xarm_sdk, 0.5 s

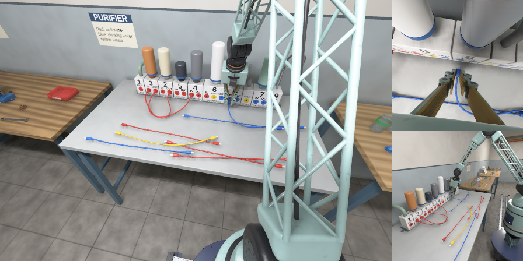R 738 -339 71, 20 -14 -97, -57 -82 0, 15. Base. Head -24 45. Camera 55 177 651, 65 -29 -70, -41 -91 0
arm.set_servo_cartesian([737.8, -338.8, 70.5, 179.8, -14.4, -34.8])
arm.set_gripper_position(71)
base.move(0.0, 0.0, 0.0)
head.move(-23.9, 44.8)

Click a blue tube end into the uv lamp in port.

arm.set_servo_cartesian([745.0, -344.4, 64.7, 179.9, -15.1, -34.7])
arm.set_gripper_position(0)
base.move(0.1, 0.0, 0.0)
